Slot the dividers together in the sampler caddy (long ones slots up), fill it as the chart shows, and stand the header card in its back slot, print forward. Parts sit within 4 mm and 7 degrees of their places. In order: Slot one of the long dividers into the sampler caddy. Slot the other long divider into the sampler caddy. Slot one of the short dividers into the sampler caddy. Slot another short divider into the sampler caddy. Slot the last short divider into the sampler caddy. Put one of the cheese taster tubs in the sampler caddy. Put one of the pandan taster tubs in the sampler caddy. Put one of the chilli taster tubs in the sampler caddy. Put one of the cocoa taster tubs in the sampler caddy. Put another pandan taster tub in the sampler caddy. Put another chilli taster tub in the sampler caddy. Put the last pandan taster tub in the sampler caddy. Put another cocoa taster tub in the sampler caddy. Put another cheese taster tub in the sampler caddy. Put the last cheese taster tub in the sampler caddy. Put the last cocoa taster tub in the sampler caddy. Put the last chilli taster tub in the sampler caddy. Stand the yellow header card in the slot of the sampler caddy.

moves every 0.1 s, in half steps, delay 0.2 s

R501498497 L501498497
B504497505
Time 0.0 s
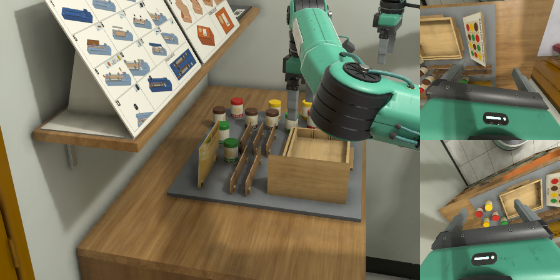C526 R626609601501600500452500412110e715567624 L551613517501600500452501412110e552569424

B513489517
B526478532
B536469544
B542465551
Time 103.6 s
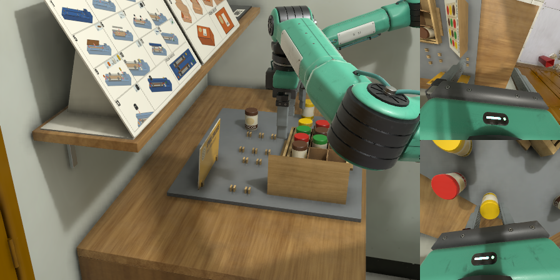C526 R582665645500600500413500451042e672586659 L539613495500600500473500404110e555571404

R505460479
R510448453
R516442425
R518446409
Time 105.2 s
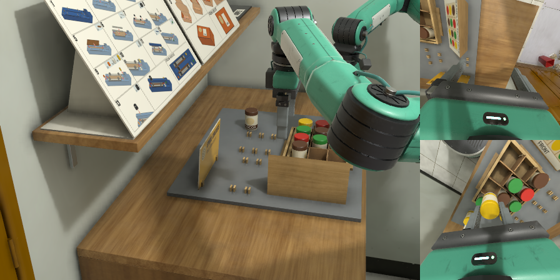C526 R593641583500600500413500451041e653572653 L539613495500600500473500404110e555571404

hold
hold
hold
R499510498
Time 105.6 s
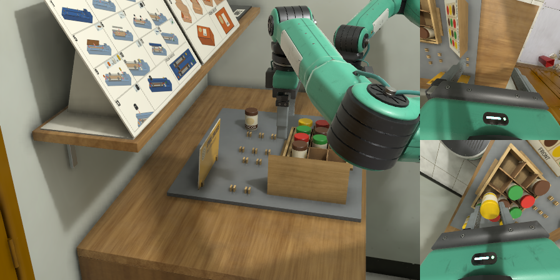C526 R594644581500600500413500451041e651573653 L539613495500600500473500404110e555571404

R497524499
R498544501
R500556500
R502560499e481520496
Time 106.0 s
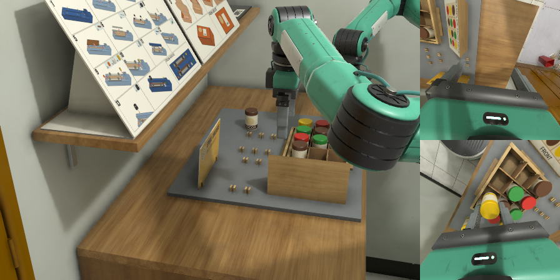C526 R593648581500600500413500451041e651574653 L539613495500600500473500404110e555571404

R502558499
R502546499
R502532499
R502514499
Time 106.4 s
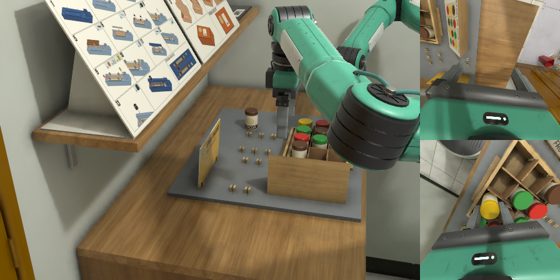C526 R593660582500600500413500451041e648579653 L539613495500600500473500404110e555571404

R502506499502500499513
hold
R502502499
hold
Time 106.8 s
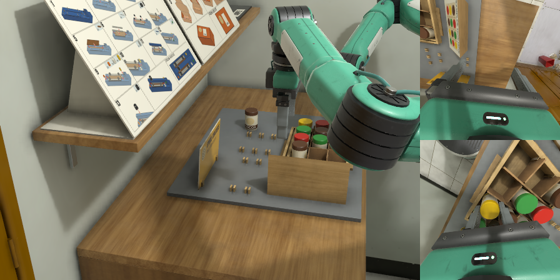C526 R593664581500600500413500451054e646581653 L539613495500600500473500404110e555571404

R502494499
R504476499
R503454501
R507436517
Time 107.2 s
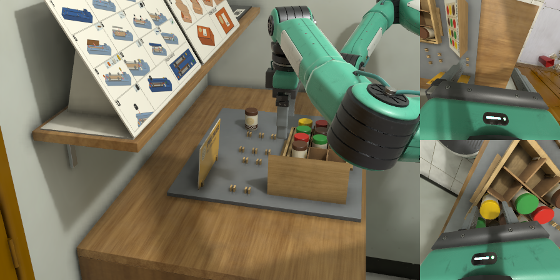C526 R593663582500600500413500451054e646581653 L539613495500600500473500404110e555571404

R513432540500500500505e557480514
R522450569e586494522
R529474592e604518526
R532494605e607534521
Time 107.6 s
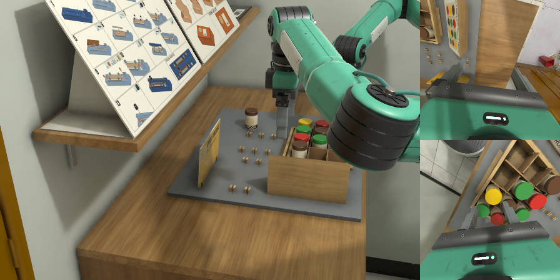C526 R595651587500600500413500451059e654577655 L539613495500600500473500404110e555571404

R531504608e602534514
R531514602
R528520590
R520526563
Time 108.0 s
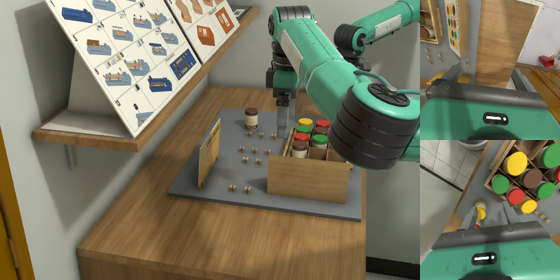C526 R601650609500600500413500451059e676583659 L539613495500600500473500404110e555571404

R511526539
R504516516
hold
hold
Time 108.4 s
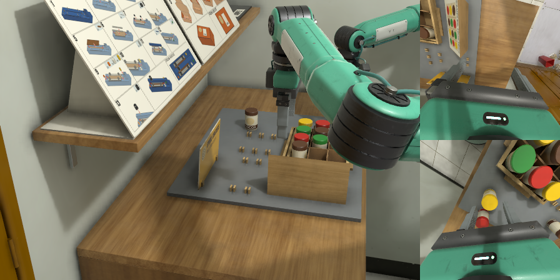C526 R605656621500600500413500451059e689589659 L539613495500600500473500404110e555571404

hold
hold
R503510497
R502522495
R502532495
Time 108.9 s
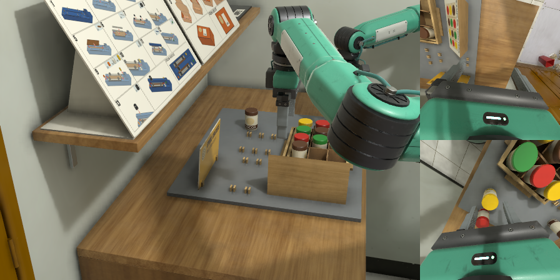C526 R604656621500600500413500451059e689589659 L539613495500600500473500404110e555571404

R500534496
R501528497
R501518497
hold
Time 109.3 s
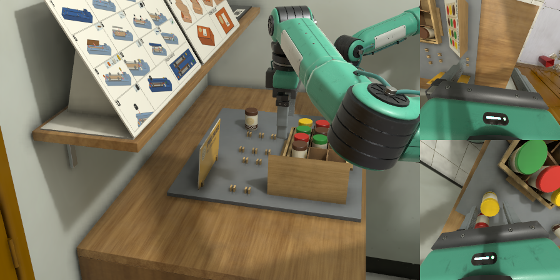C526 R605663621500600500413501451059e688590659 L539613495500600500473500404110e555571404

hold
hold
R502498499500500500480
hold
hold
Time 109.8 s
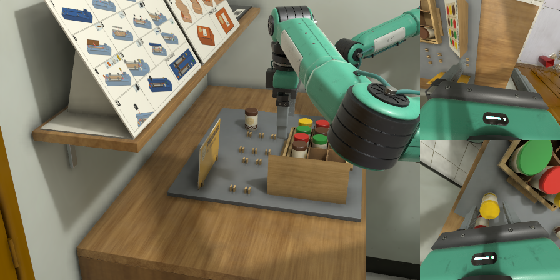C526 R605665621500600500413500451059e687590659 L539613495500600500473500404110e555571404

R501498497500500500496
R501486497
R503468497
R499442492
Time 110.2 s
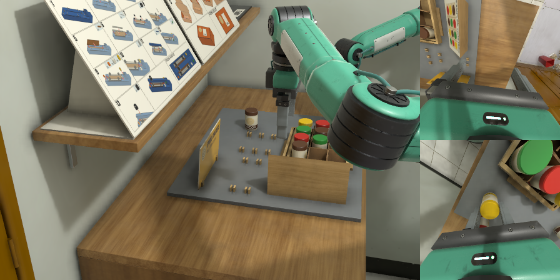C526 R605665621500600500413500451041e687590659 L539613495500600500473500404110e555571404

R492422479e485478499
R482416458e464466501
R471426436e437456499
R462446418
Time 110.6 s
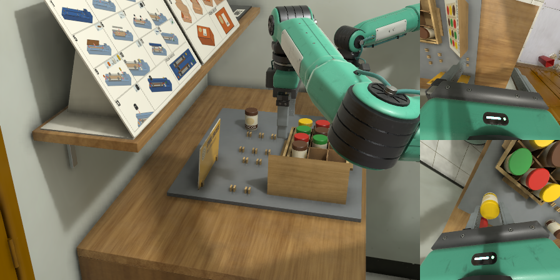C526 R603652619500600500413500451041e687588659 L539613496500600500473500404110e555571404

R456462410
R455474406
R455484406
R456490403e392460469
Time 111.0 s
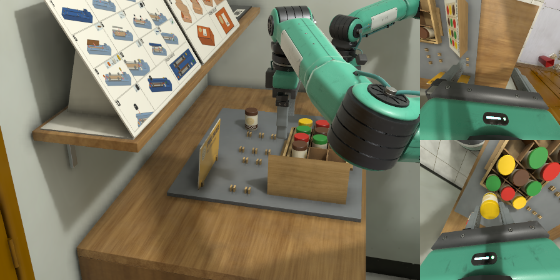C526 R595642602501600501413501451041e671579658 L539613495500600500473500404110e555571404

R457494405e393462462
R454494404e393468456
R454498404e394478449
R456502408e402484446
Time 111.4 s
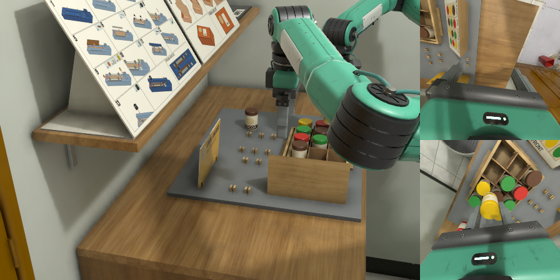C526 R585640582501600501413501451041e649571652 L539613495500600500473500404110e555571404

R460506415e409488443
R468512429
R479516452
R491516476
